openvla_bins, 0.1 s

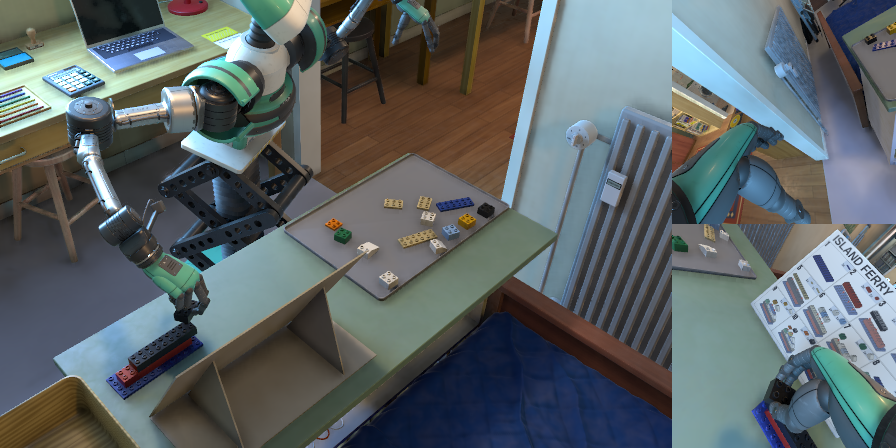R -303 165 1405, -2 77 64, 95 21 -22, 25, tips 16 26 124, 24 66 125, 7 66 125, -10 43 56, -22 42 51. L 234 -539 2065, -1 77 64, -92 -25 29, 96, tips 15 12 123, 21 -106 124, 4 -106 125, -13 -107 122, -28 -104 102. Base. Camera 1115, 1 -77 -64

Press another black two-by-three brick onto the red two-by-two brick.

122 133 122 128 139 137 28 128 128 128 128 128 128 128 128 128 128 128 128 128 128 128 128 128 128 128 128 128 255 128 128 128 128 128 128 128 128 128 128 128 128 128 128 128 128 128 128
